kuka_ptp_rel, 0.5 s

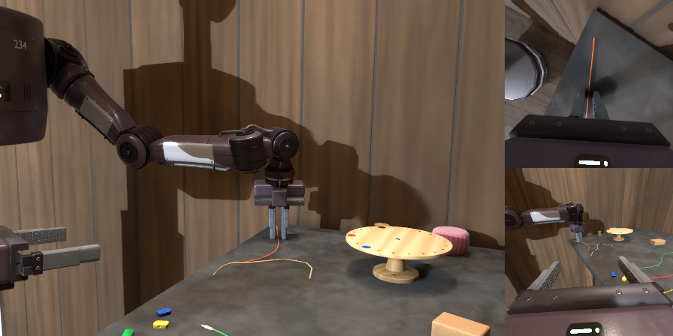R joints -12 86 -40 111 25 38 -122, 430 -228 910, 55 83 -8, 83 -55 1, 110. L joints 45 0 -16 50 48 -100 -114, 636 225 813, -2 9 -100, 97 22 0, 14. Torso joints 701. Camera 819 -752 1101, -24 96 -14, 97 24 0

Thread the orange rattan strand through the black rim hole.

R: PTP_REL {A1 0.03, A2 -0.03, A3 0.01, A4 -0.03, A5 -0.06, A6 0.00, A7 0.01}
L: PTP_REL {A1 0.17, A2 -0.05, A3 0.00, A4 -0.33, A5 -0.12, A6 0.12, A7 0.09}
L: GRIP(10.5)
